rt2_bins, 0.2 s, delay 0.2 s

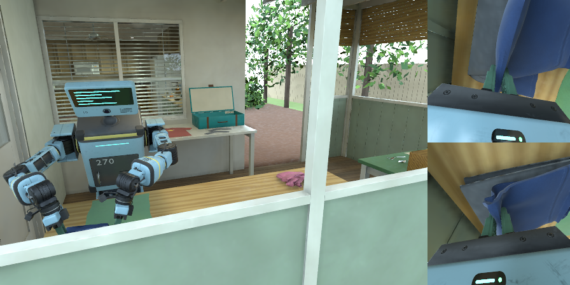R 645 -185 909, 10 26 -96, -99 -1 -11, 12. L 654 -1 910, 11 -33 -94, -99 0 -11, 14. Base. Camera 1732 83 1547, -92 29 -26, 30 95 -2

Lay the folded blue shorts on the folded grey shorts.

0 135 129 118 128 122 127 241 135 129 119 126 123 128 238 128 128 128
